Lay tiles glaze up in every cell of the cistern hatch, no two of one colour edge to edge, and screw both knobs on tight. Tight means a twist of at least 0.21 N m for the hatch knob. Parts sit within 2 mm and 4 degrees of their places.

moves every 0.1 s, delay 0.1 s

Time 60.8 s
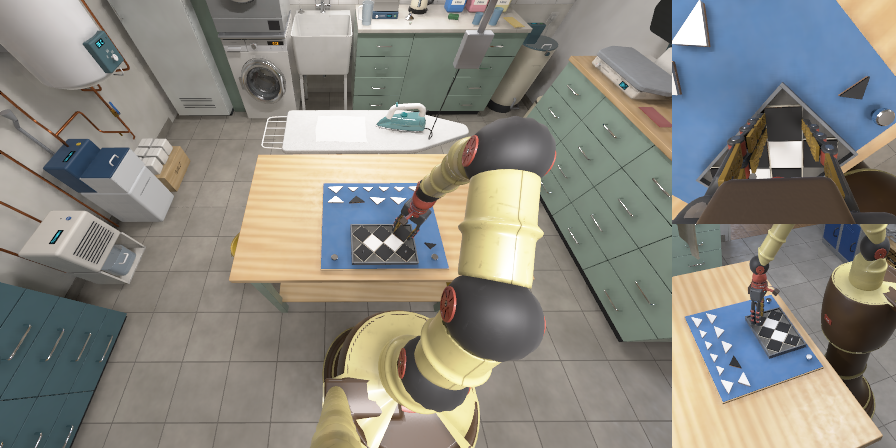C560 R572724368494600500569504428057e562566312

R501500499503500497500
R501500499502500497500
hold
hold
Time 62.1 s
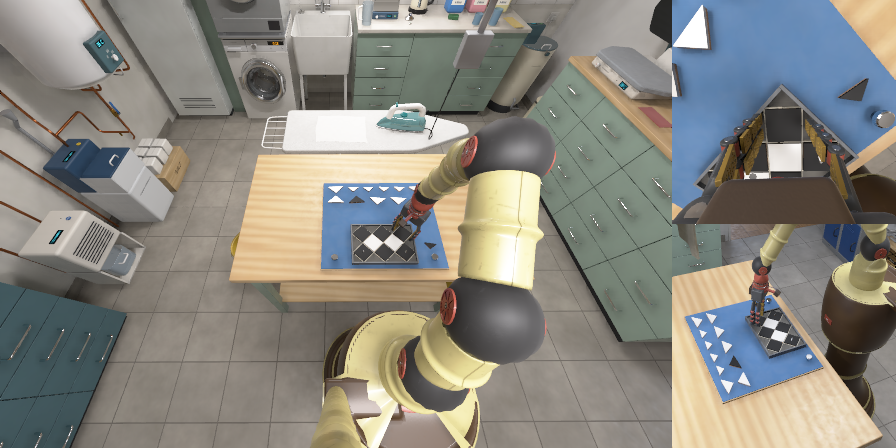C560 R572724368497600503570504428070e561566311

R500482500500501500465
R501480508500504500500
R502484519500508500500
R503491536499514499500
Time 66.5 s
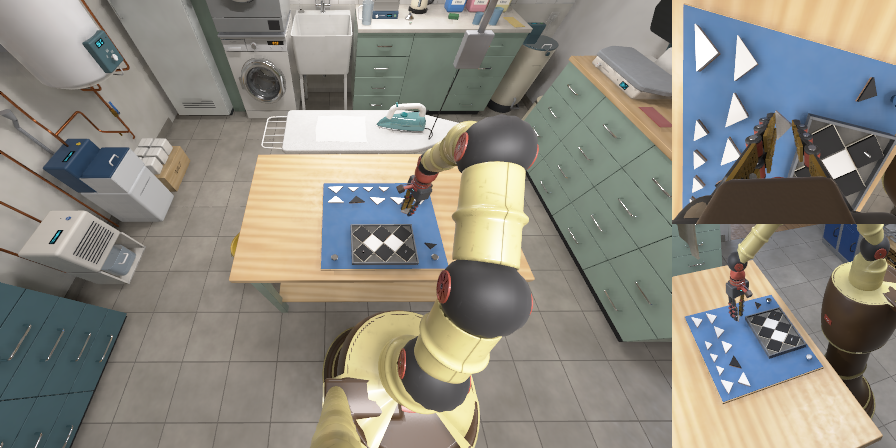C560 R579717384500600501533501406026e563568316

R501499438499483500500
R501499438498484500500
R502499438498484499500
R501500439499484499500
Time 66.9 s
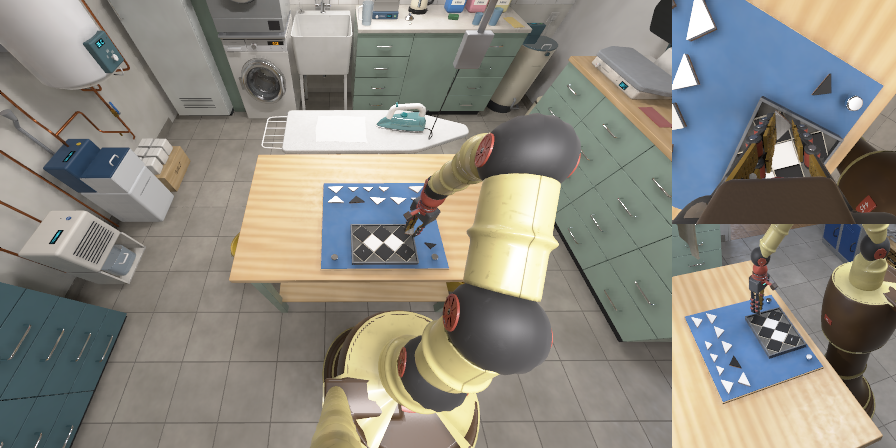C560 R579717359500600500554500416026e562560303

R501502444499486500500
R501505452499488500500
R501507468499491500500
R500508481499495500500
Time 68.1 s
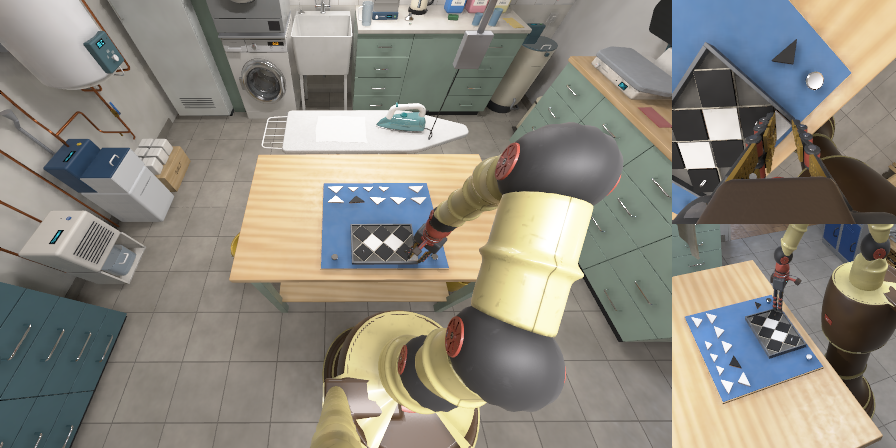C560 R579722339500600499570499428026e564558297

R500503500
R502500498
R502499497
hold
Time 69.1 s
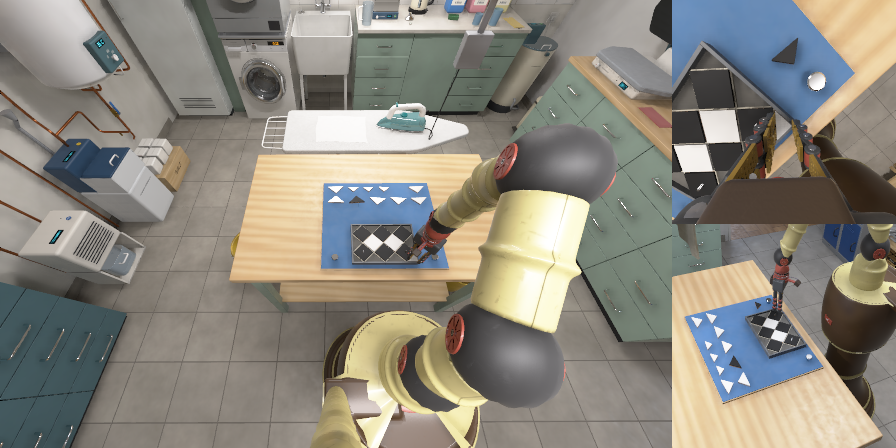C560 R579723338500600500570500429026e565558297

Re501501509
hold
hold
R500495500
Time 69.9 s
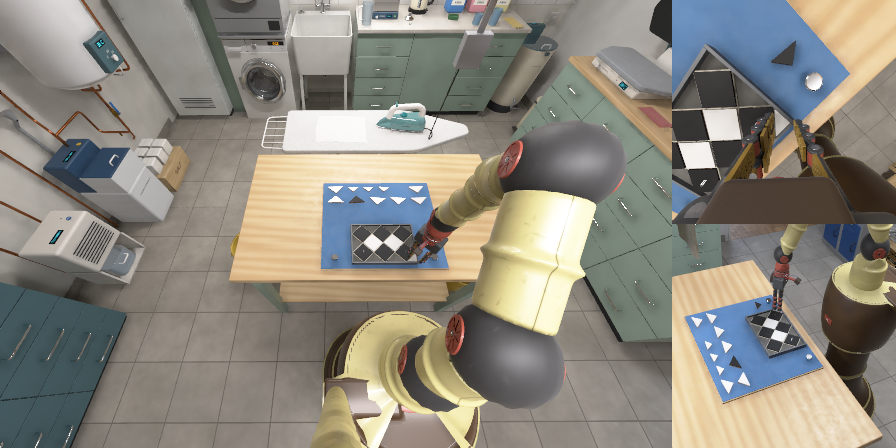C560 R580719340500600500569500427032e564556296

R512494544500512500500
R515498555500515500500
R515499557500516500500
R514498557501516500500
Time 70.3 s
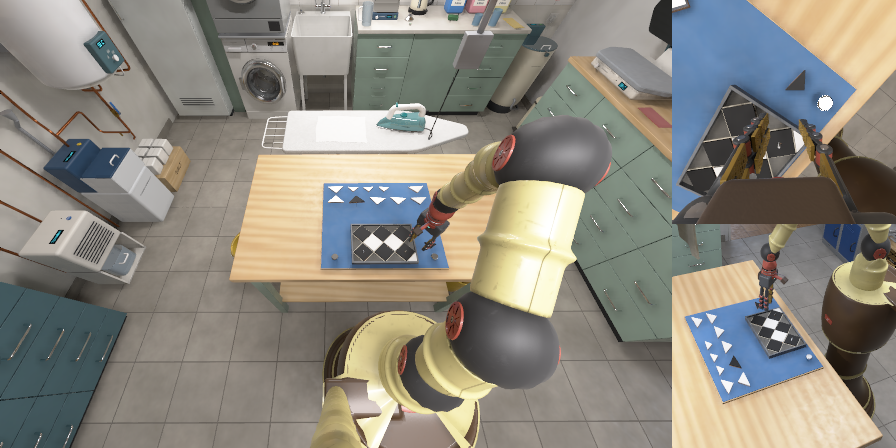C560 R585717358500600499555499416049e566561306

R514497555501516500500
R514497555501516500500
R514497556501516499500
R514498557501515499500
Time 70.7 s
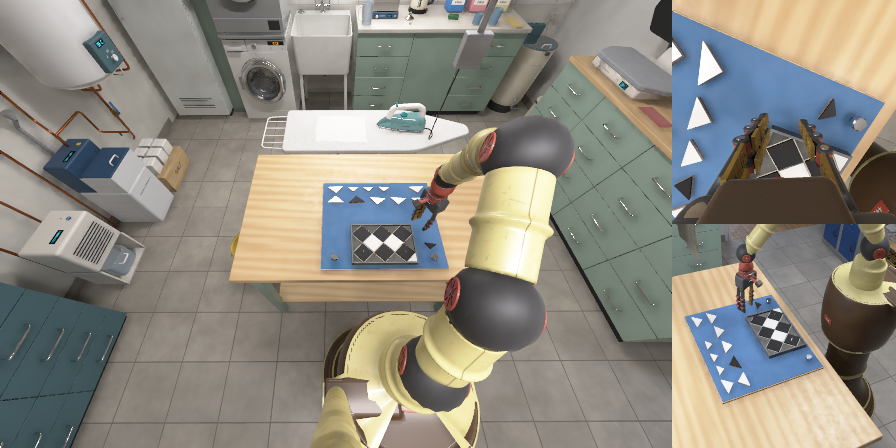C560 R591717382500600499534499406049e569570317

R514498556501515500500
R514500553501515500500
R513503547502514500500
R509507535502510499500
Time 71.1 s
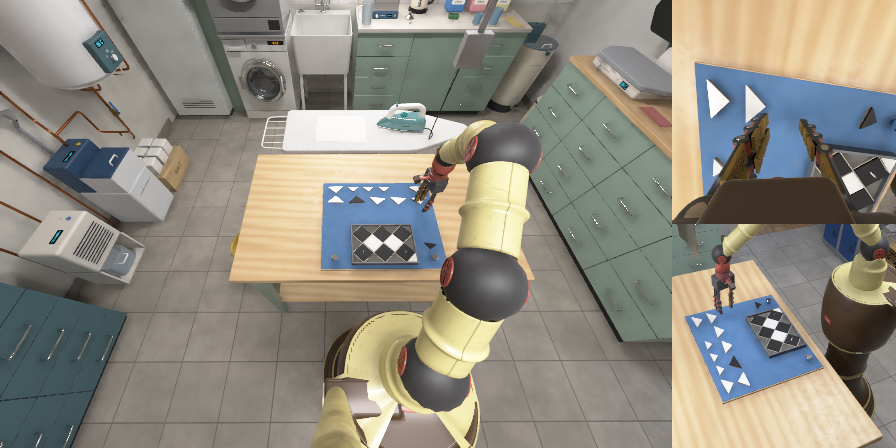C560 R598718404500600498512498401049e573583328

R505509522501506499500
R502507510501503500500
hold
R500499499
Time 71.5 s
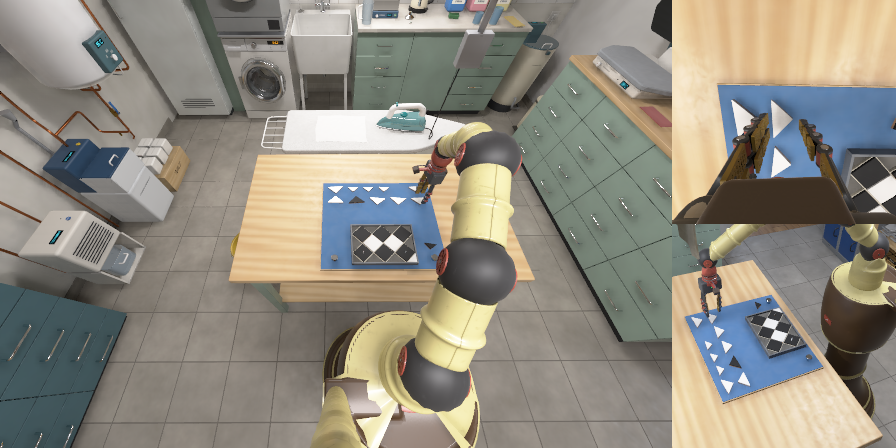C560 R600722412500600498504498400049e574589332

R499498498501500499500
R499499499
hold
R499503499
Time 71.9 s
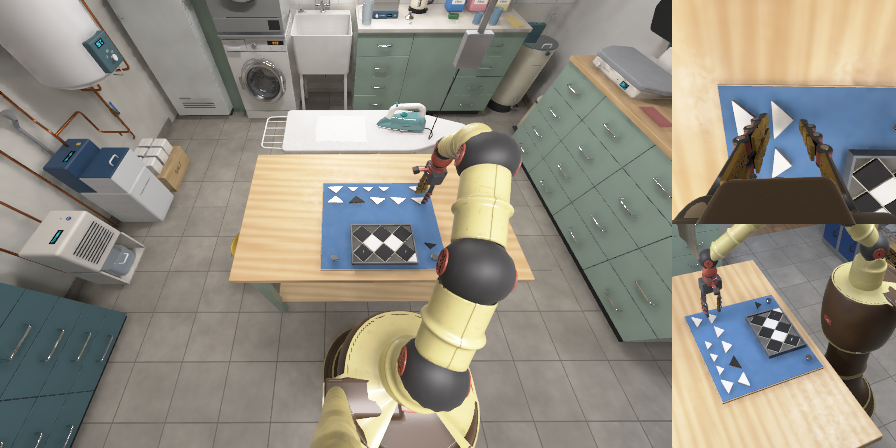C560 R600722413500600499504499400049e574589332

R500509499
R500514498
R500513499
R499509499
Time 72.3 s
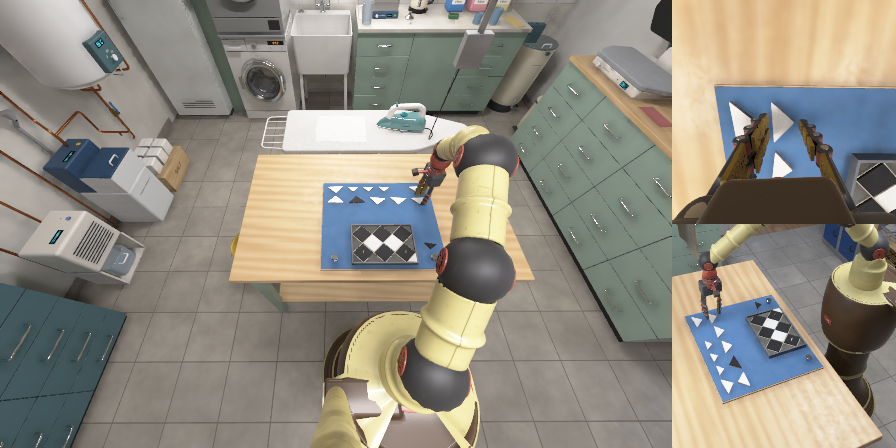C560 R600726413500600499504499400049e574592334

R499504499
R499501498500500500486
hold
R499498499
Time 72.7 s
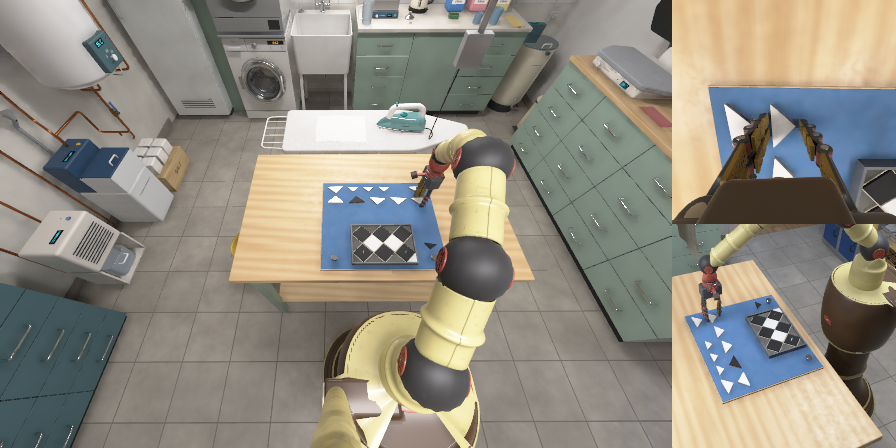C560 R600729413500600499504499400049e574593334

hold
hold
hold
hold
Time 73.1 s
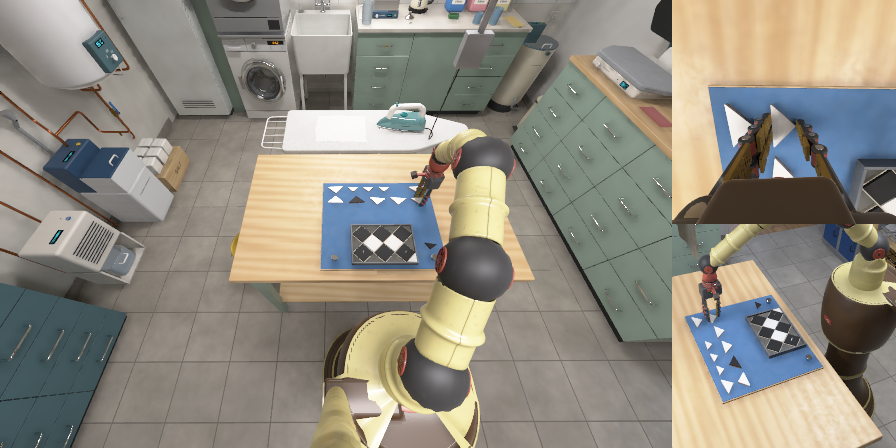C560 R600729413500600499504499400039e574593334

hold
R499492498500500500495
R499482498
R495473495
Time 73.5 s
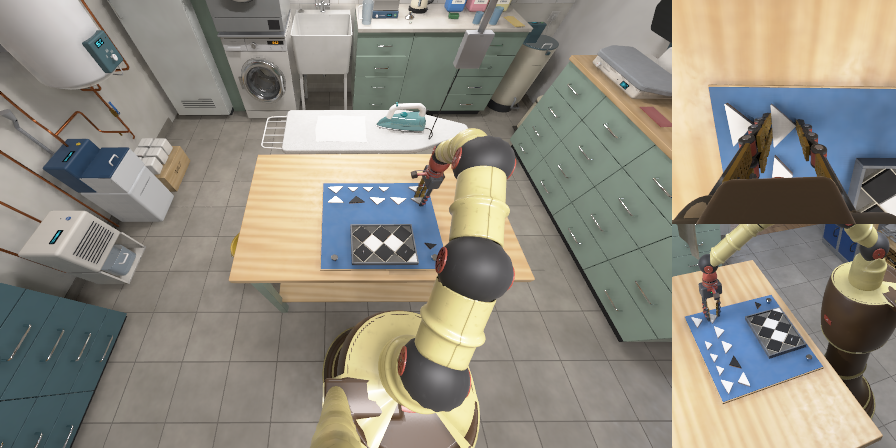C560 R600726412500600499504499400038e574591333

R488469488
R477475476500501500500
R466486464500502500500
R458496456
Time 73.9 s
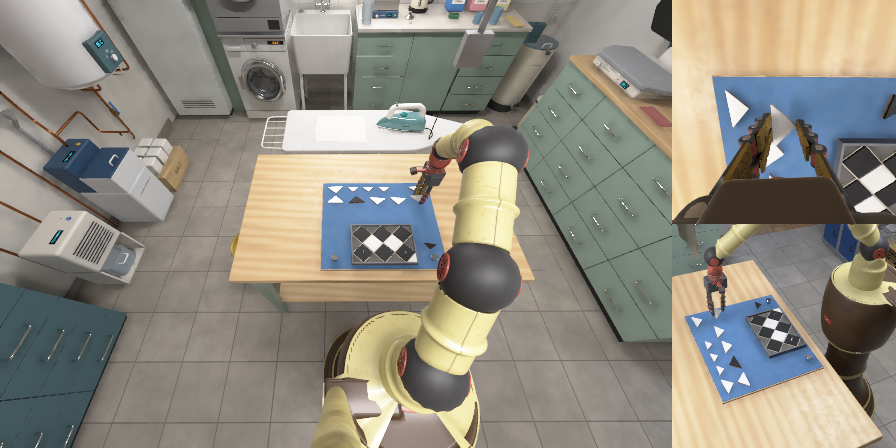C560 R591717404500600500502500400038e569579326

R456499455499501500500
R456499455499502500500
R456499455
R459500457499502501500
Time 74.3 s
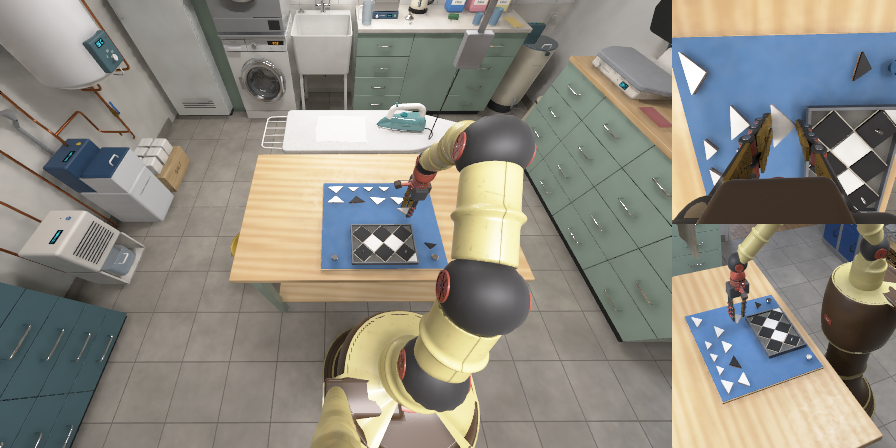C560 R574717386501600500500500400038e559568317

R464503461
R473506470
R483509480
R492507490
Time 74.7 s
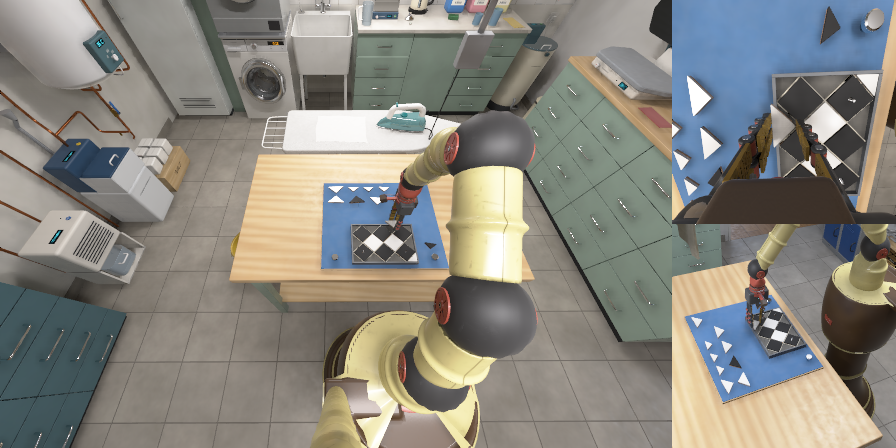C560 R562719375501600500499500400038e554565313

hold
R500499499
hold
hold
R501501498500501500500
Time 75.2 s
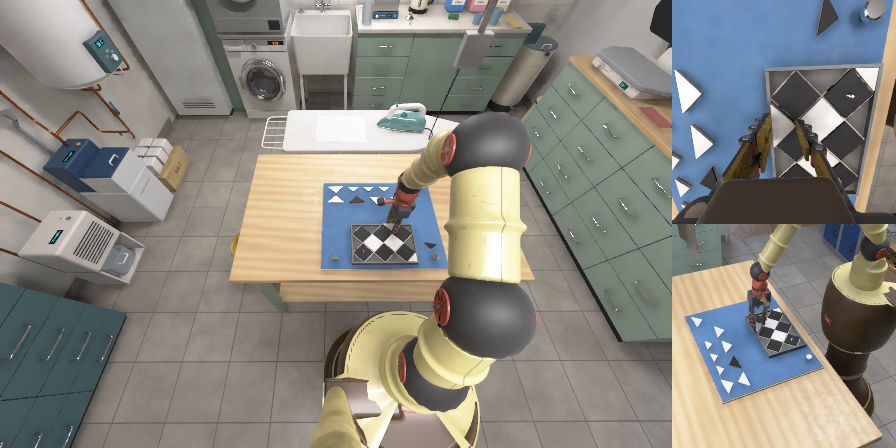C560 R561721373500600499499499400038e553565313

R502504498
R501505499
R501503500
R501500501
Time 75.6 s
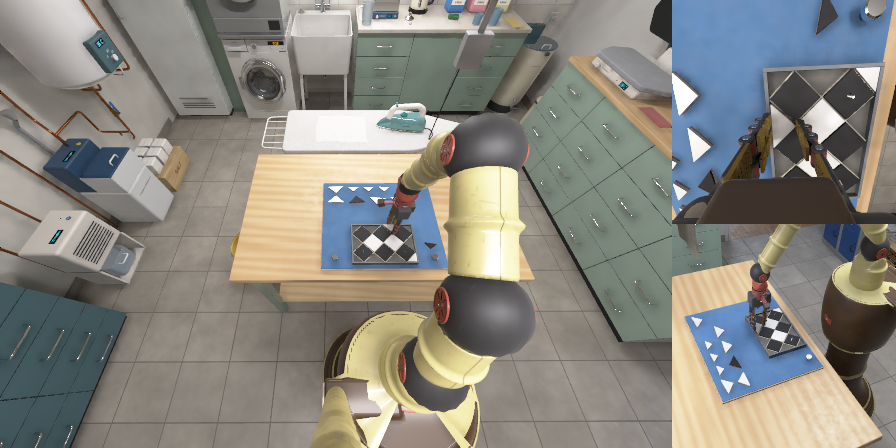C560 R561723373500600499498499400038e554567314

R501499501
hold
R500499500
hold
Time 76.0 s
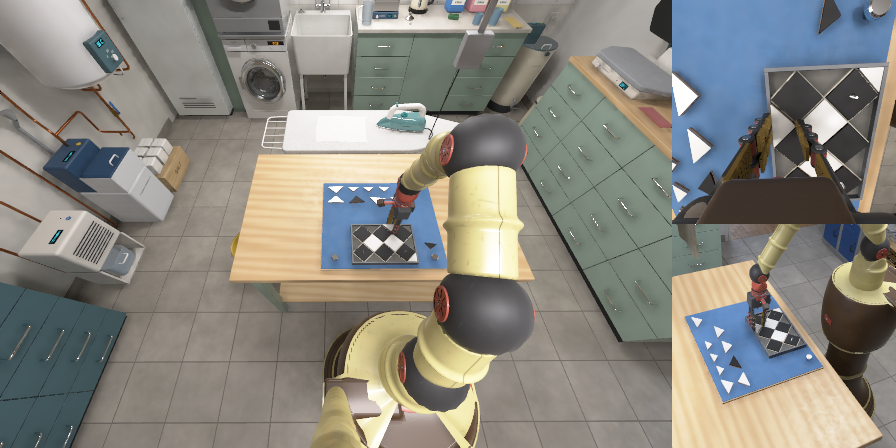C560 R561723374500600499498499400038e554567315

hold
R500499500500500501515
R500499500501500501506
hold
hold
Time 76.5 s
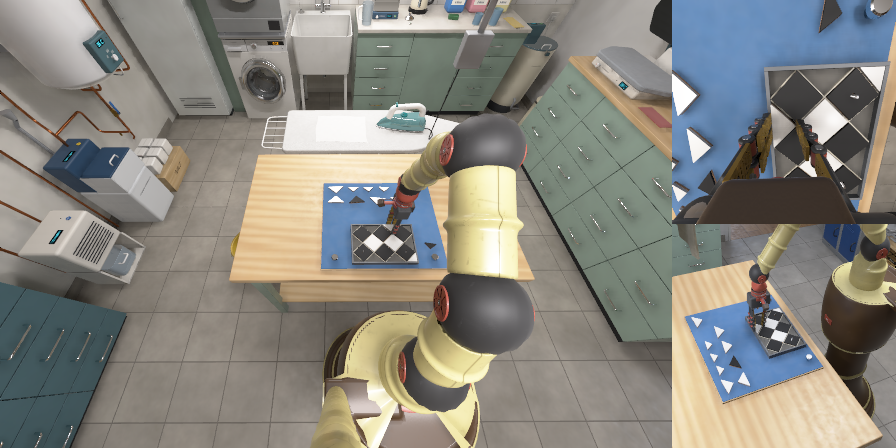C560 R561724374499600499498499400039e554567315

hold
hold
R501497498
R501491498
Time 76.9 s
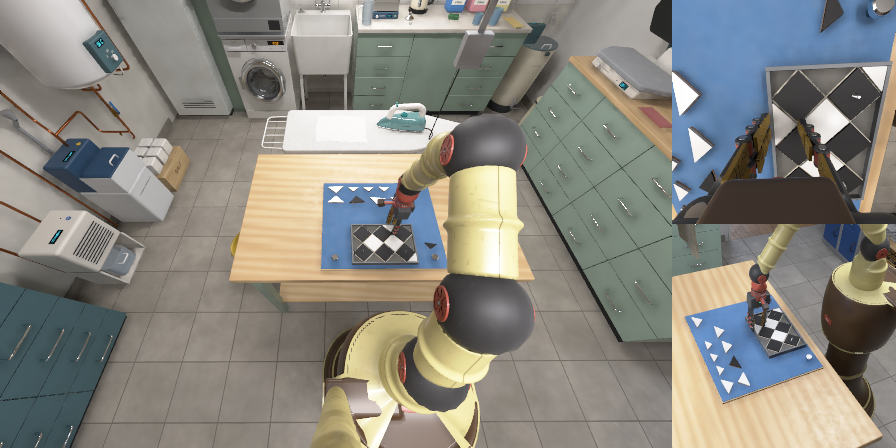C560 R561723374500600500498499400044e554567314

R501485500500500500504
R504483508500501500500
R507486519
R513492536499503500500
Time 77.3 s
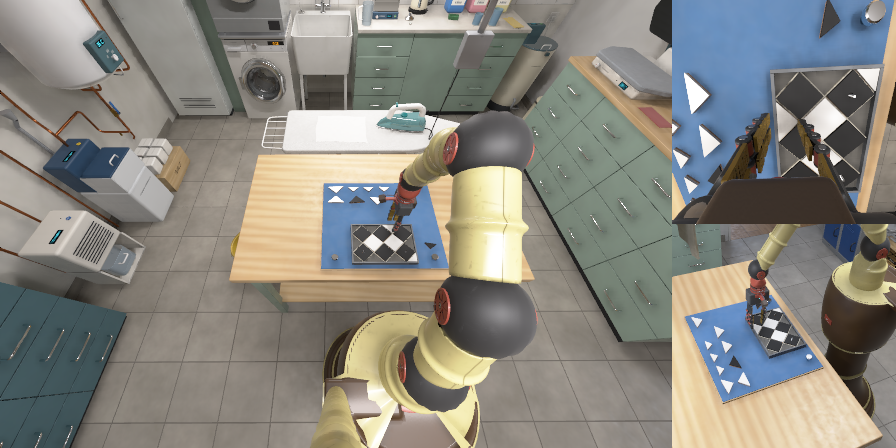C560 R562718378500600500498500400044e555565314

R517496550500504500500
R520498557500504500500
R520499556501504499500
R518501549501504499500
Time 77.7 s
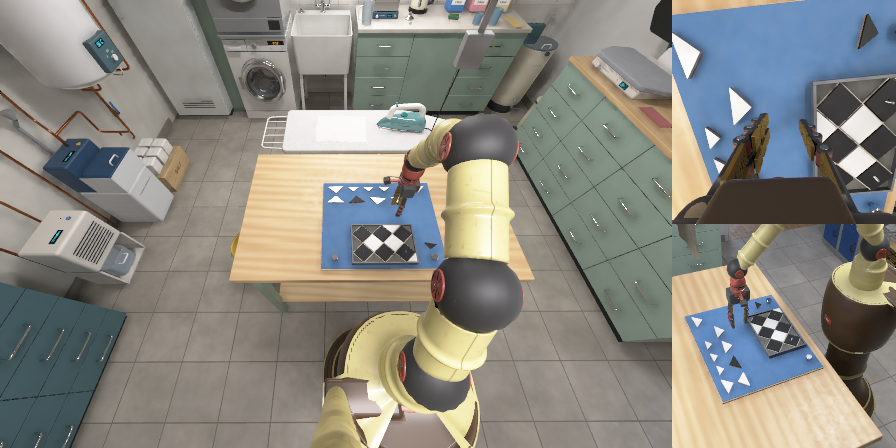C560 R570717400500600499492499400048e558575324

R515504541501503500500
R510507528501502500500
R506509516
R502506506
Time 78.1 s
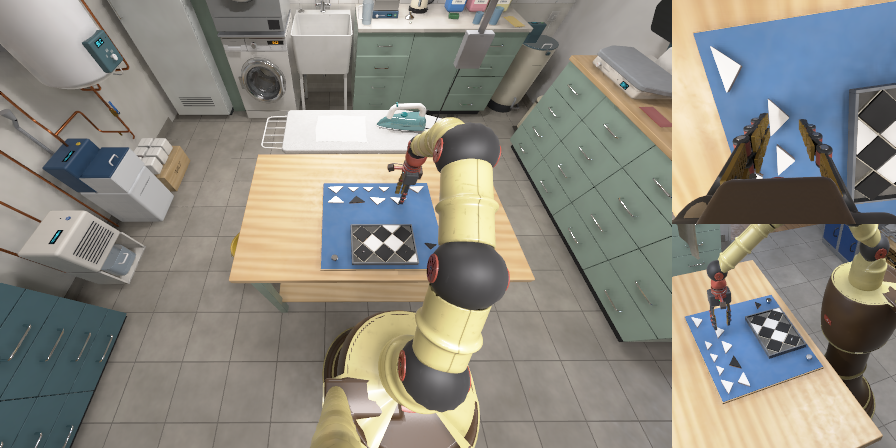C560 R575721412500600498489498401048e561585332

hold
hold
hold
R499506499
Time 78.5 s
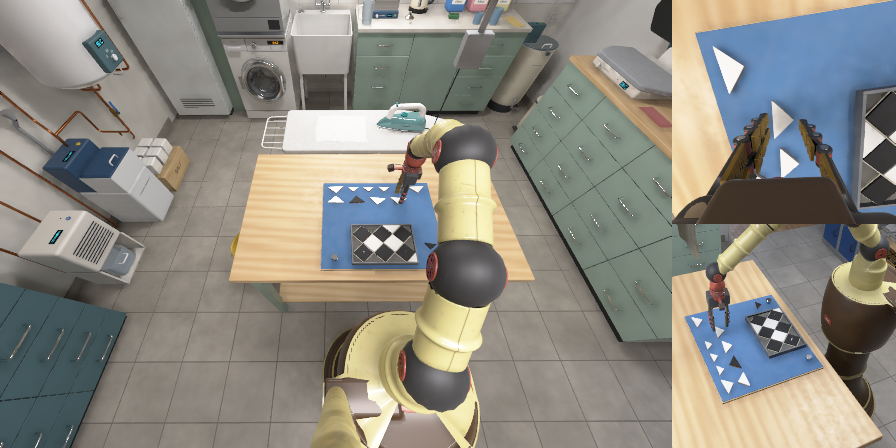C560 R575721413500600499489499401048e561585333

R499513499
R500515499
R500511499
R500506499
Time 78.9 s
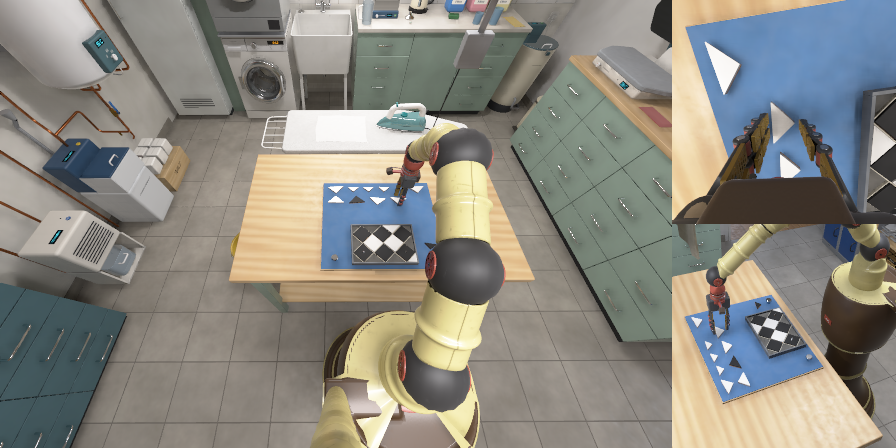C560 R575727413500600499489499401048e561589334

R500502498501500500487
R500499499
hold
hold
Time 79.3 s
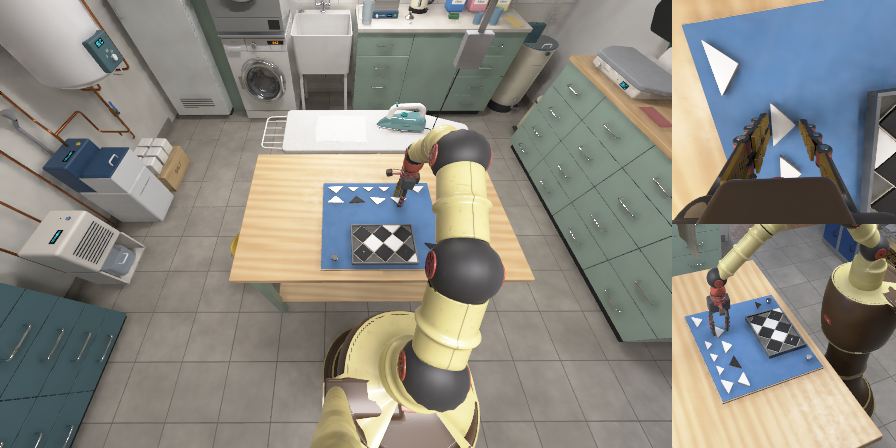C560 R575728413500600500489500401048e561589335

hold
hold
R500497498
R500488498
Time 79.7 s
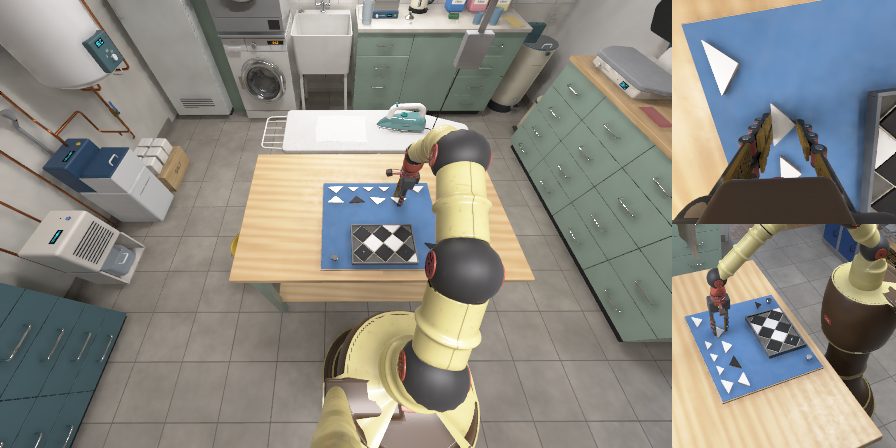C560 R575728413500600500489500401038e561589334

R499477497500500500495
R494470492
R486471483500499500500
R474482470500498500500
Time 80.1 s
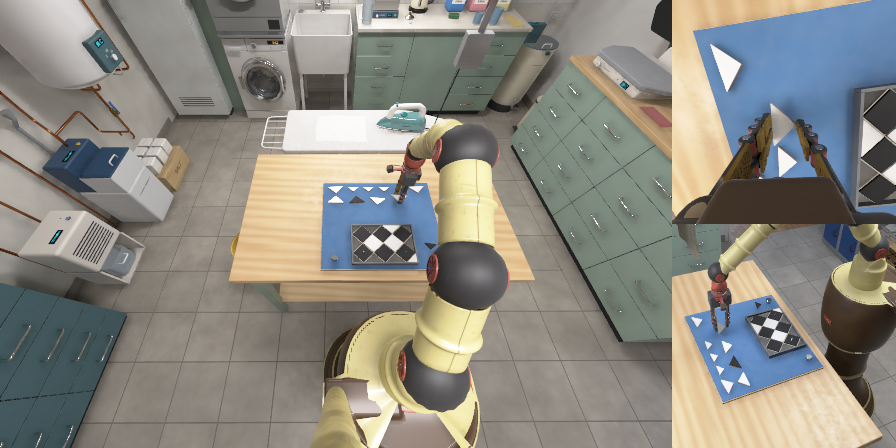C560 R572719410500600500489500401038e559581329

R465492460499497500500
R461499454499497500500
R461499455499497500500
R461499454499497500500
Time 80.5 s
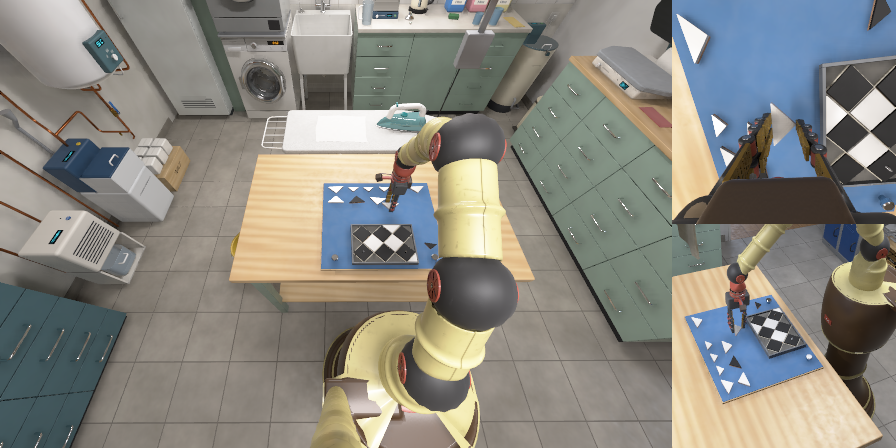C560 R557717393501600500493500400038e551570321

R462499455499497501500
R466502459499497501500
R471505465499497501500
R480508476
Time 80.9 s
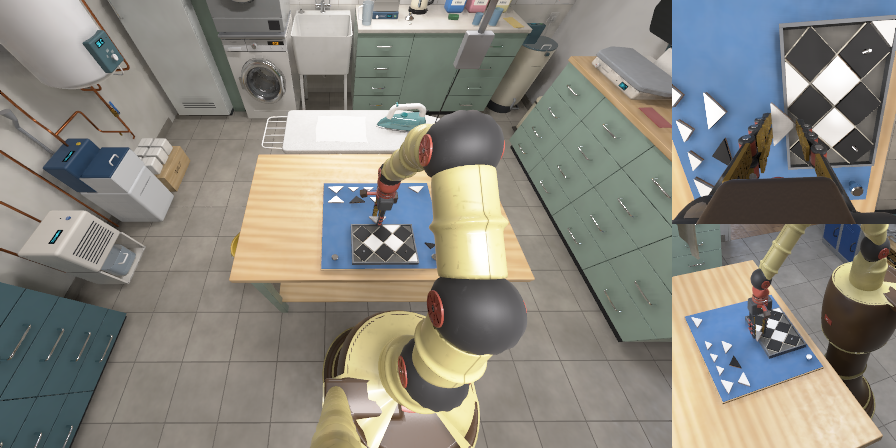C560 R542718377501600500498500400038e544565314

R489508485
R497505493
hold
R501498499
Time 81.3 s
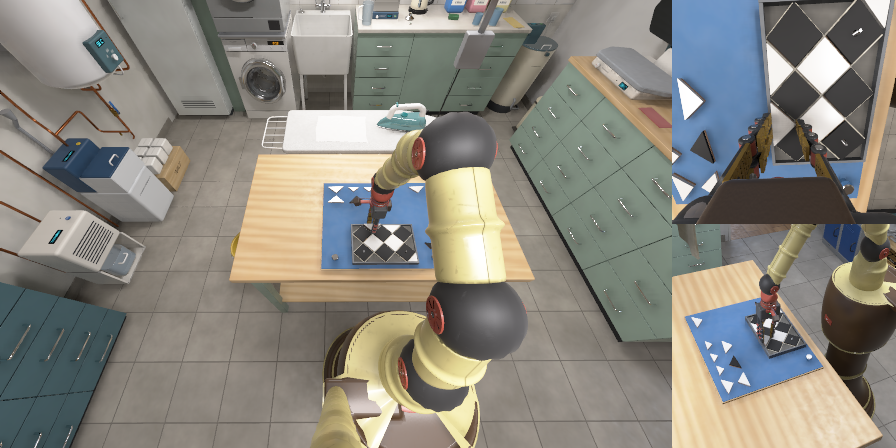C560 R539721374500600499498499400038e542565313

hold
hold
R501502499
R501505499
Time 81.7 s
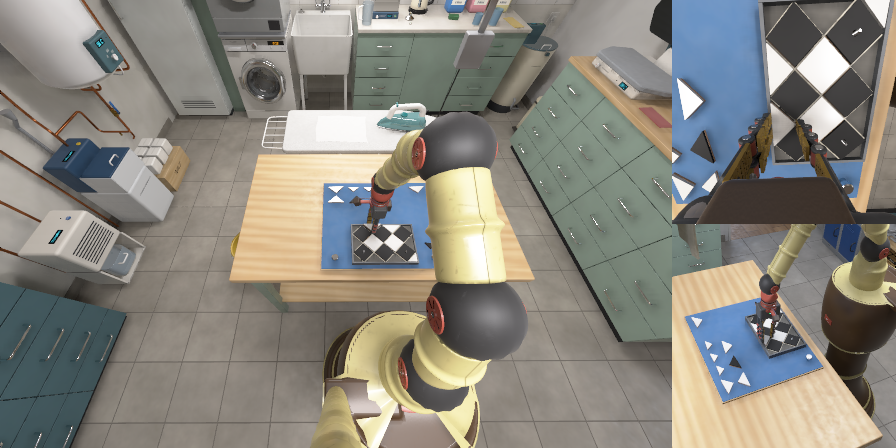C560 R539721374500600500498500400038e542565313

R501505498
R501503499
R501501500
R501499501
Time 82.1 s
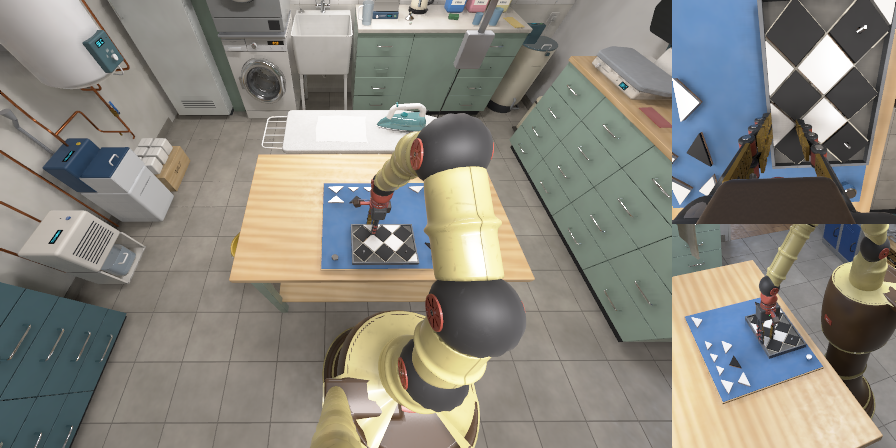C560 R539723374500600499498499400038e542567314

hold
R501499500
hold
hold
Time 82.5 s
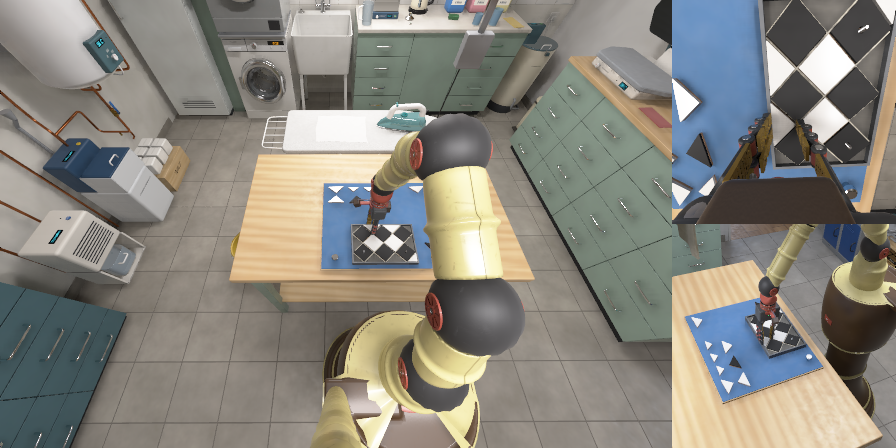C560 R539724374500600499498499400038e542567315

hold
R501498500500500500515
R501498500500500500506
hold
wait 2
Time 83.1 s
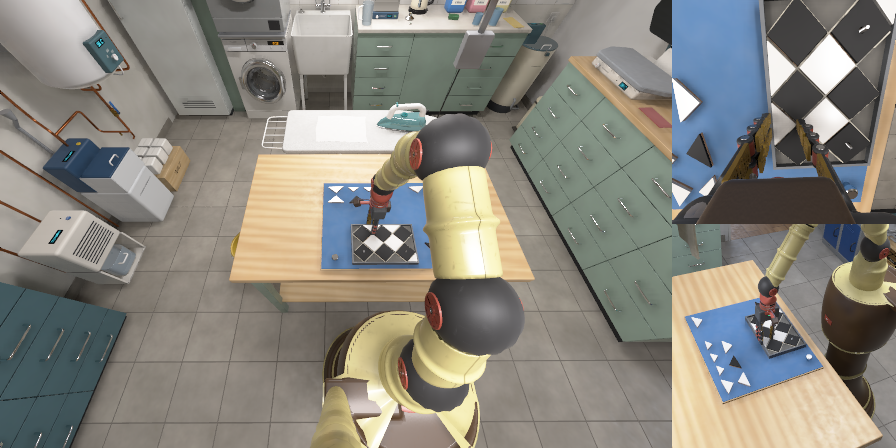C560 R539723374500600499498499400048e542567315

hold
hold
hold
R501495499
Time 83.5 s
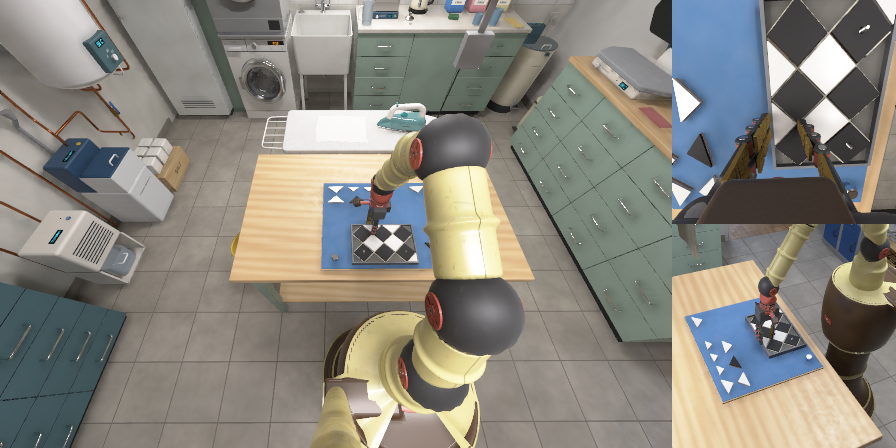C560 R539723374500600499498499400044e542567315

R501488498
R502483504500500500504
R505483513500501500500
R509488528500502500500
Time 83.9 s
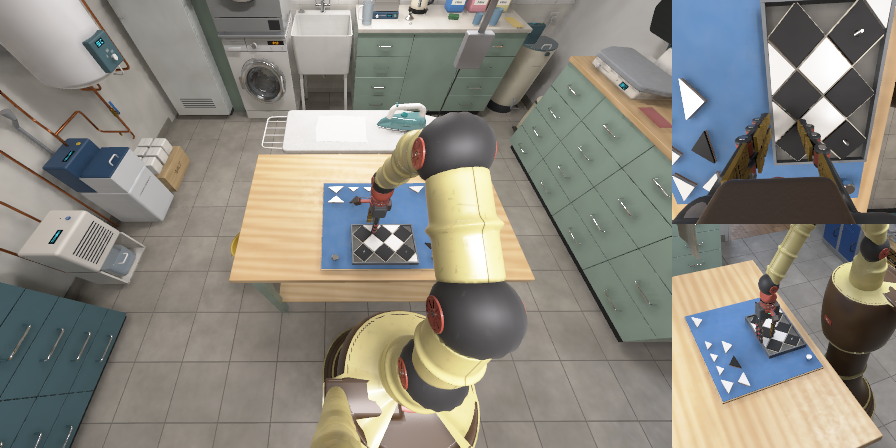C560 R540719376500600499498499400044e543565313

R513494544500504500500
R515498554500505500500
R516499557500505500500
R515500553501504500500
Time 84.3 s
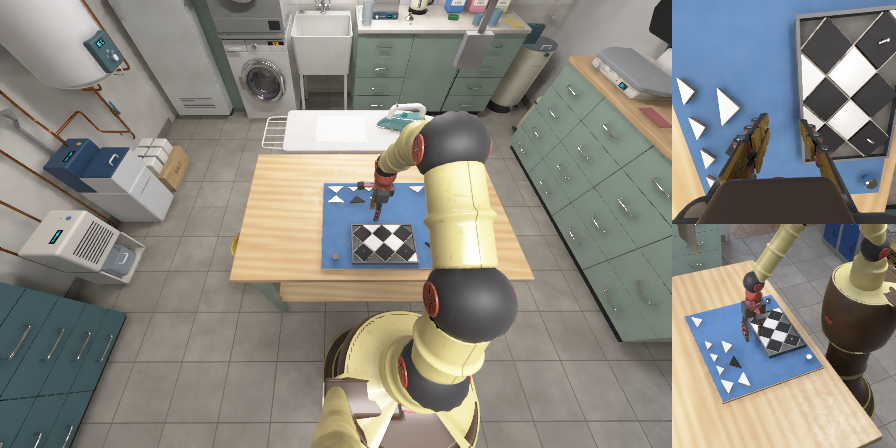C560 R545717394500600498492499400048e546573324

R514502546502504500500
R510506535502503500500
R506509522
R504508511501501500500
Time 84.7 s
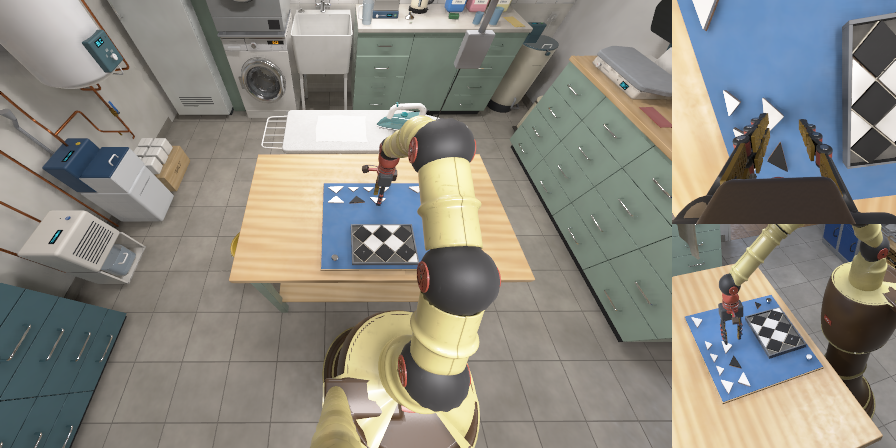C560 R550720412500600499488499401048e548582332

hold
hold
hold
hold
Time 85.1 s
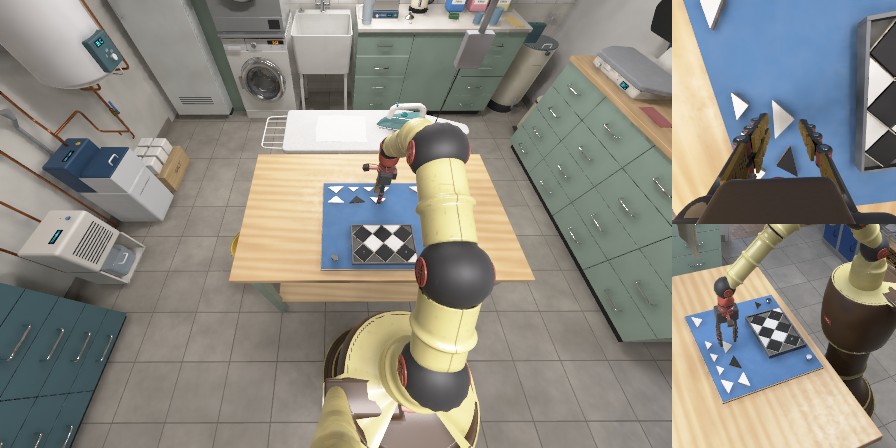C560 R550721413500600499487499401048e548584332

hold
R500506500
R500513500
R500516499
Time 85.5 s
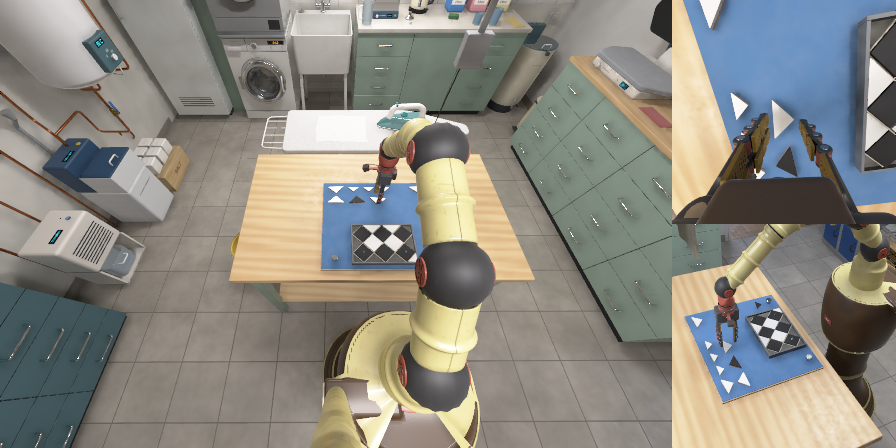C560 R550723414500600499487499401048e548586334

R501511499
R501506498
R501502498500500500487
hold
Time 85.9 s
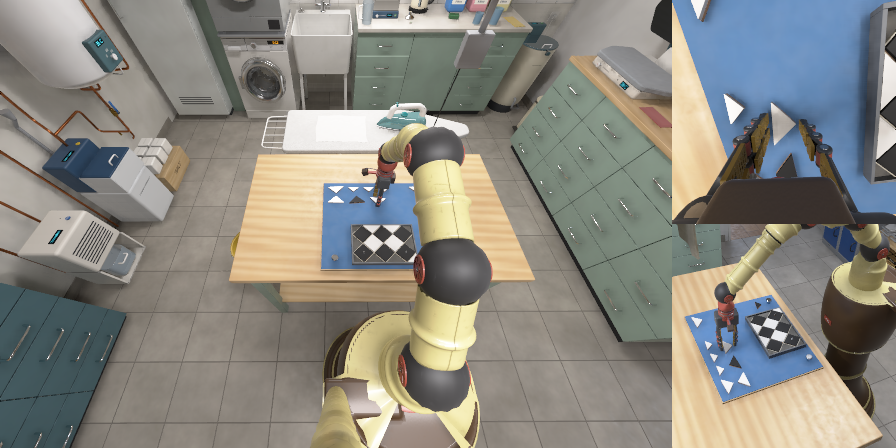C560 R550728413500600499487499401048e548588335

hold
hold
hold
hold
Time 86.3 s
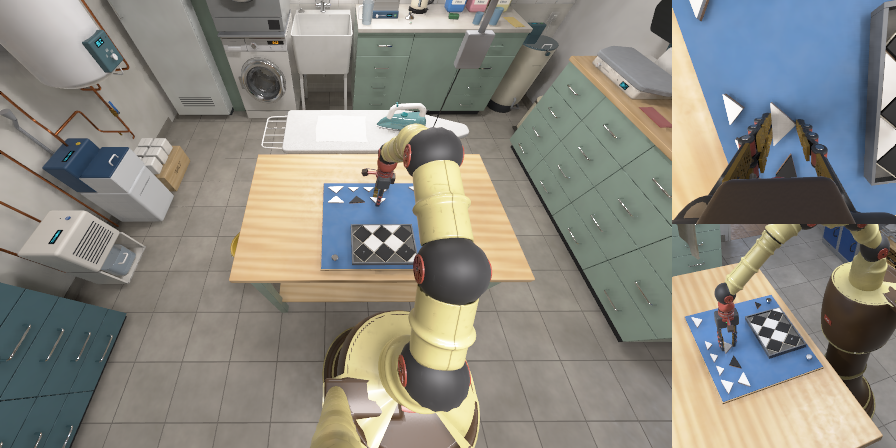C560 R550728414500600499487499401039e548588335

R501497499
R501488498500500500495
R500477497500499500500
R497470490501493500500
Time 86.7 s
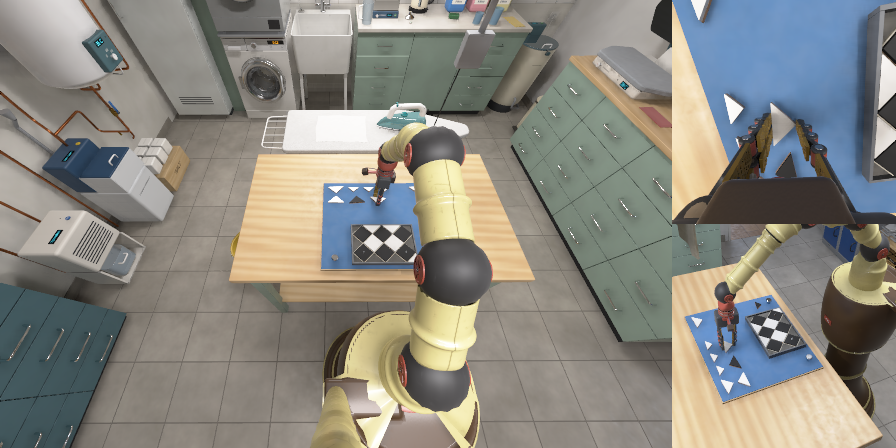C560 R550724413500600499487499401038e548585333

R492472480500484500500
R485481466500472500500
R479492455499462500500
R476499448499458500500
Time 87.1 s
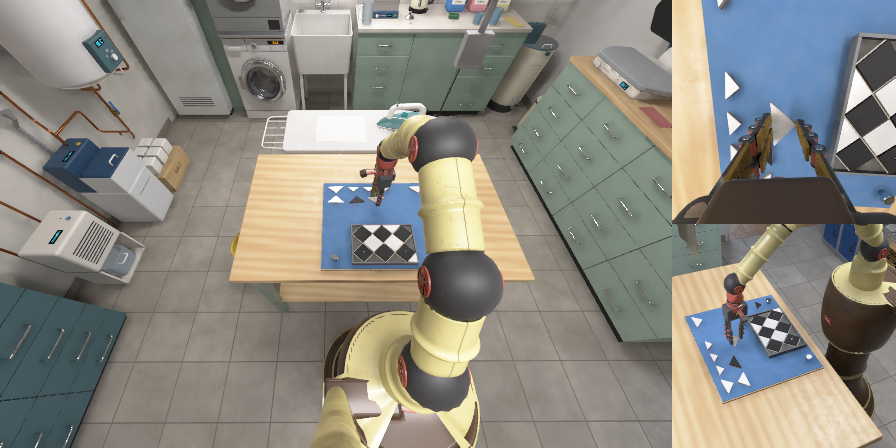C560 R544717401501600500524500403038e544574324

R476499448499457500500
R477499448499457500500
R477499447499456500500
R478499447499456501500
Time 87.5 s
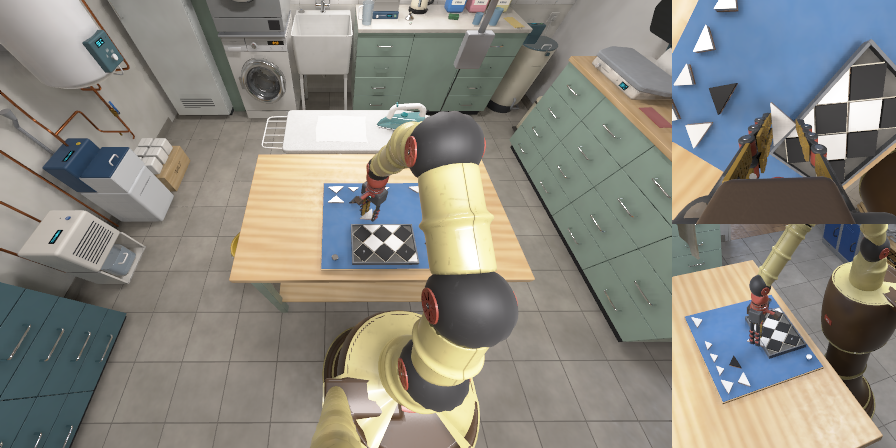C560 R534717380501600500576499435038e539565314

R478499449499457501500
R480502453499461500500
R482505460499467500500
R488508472499477500500
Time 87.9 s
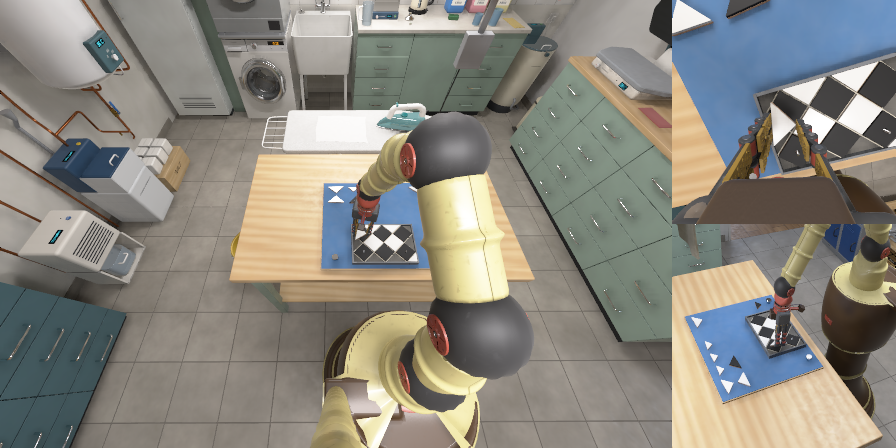C560 R525718362501600500599499486038e535560306

R493507484499487501500
R498504493500494501500
hold
R501498499500500500500
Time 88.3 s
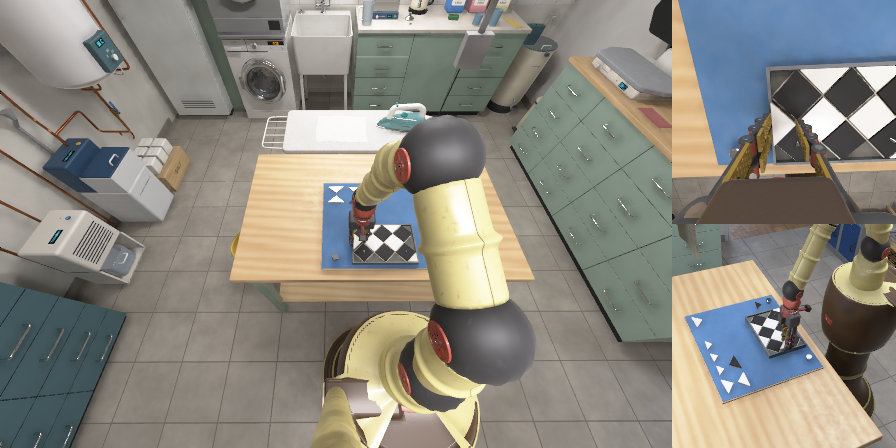C560 R523721357500600500600500499038e533561305

R501498499
hold
R501499499
R502502499
R502504499
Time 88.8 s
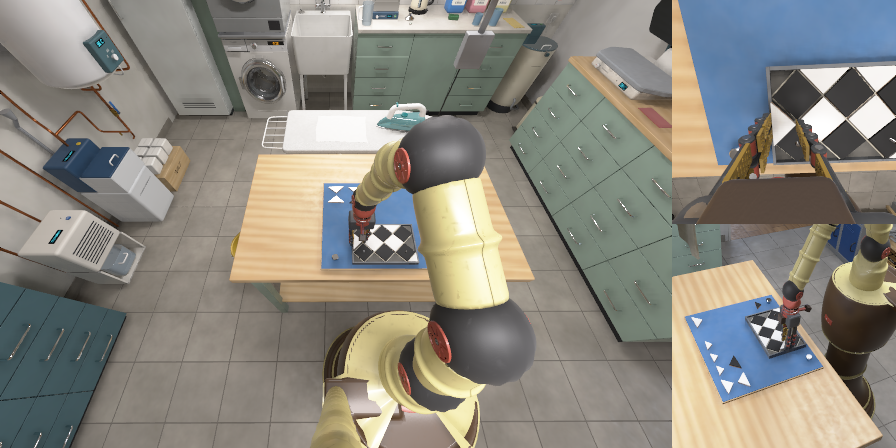C560 R523721358501600500600499499038e533561305

R502505499
R501503499
R500501499
R499499499
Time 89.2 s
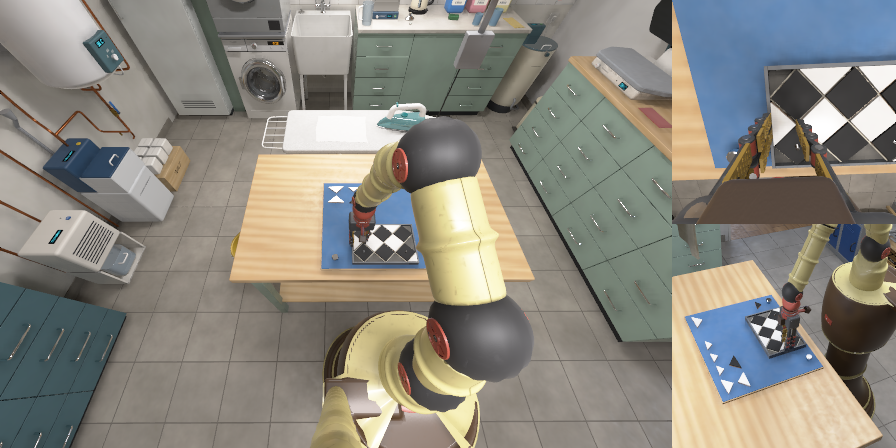C560 R523723357501600500600499499038e533562306

R499499498
R499499498500500500500
hold
hold
